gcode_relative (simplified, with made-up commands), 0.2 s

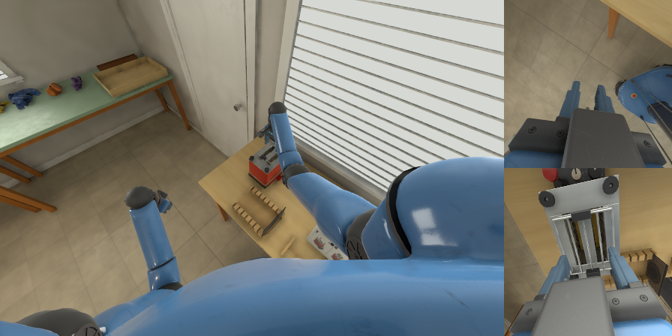R 659 -294 267, 0 -1 -100, -87 -49 0, 66. L 479 274 239, 29 4 -95, -60 -77 -22, 28. Base. Camera 99 -20 952, 54 -15 -83, -27 -96 0

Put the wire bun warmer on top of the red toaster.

T1 G91 G1 X-0.3 Y0.1 Z27.5 A-0.1 B-0.1 C0.0 S94.0
